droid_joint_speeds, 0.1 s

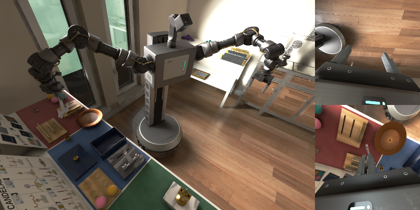R joints 35 130 -85 75 -65 45 76, -32 -781 206, -5 13 -99, 55 83 8, 5. L joints 133 49 -136 88 -81 27 43, 514 487 234, 0 0 -100, 98 22 0, 90. Torso joints 641. Camera 891 -631 833, -62 40 -67, 50 86 5

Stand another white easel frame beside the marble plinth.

[-0.26, 0.00, 0.45, 0.32, 0.29, -0.09, -0.50, 1.00, 0.01, 0.01, 0.01, 0.02, 0.00, -0.01, 0.02, 0.18, 0.003]
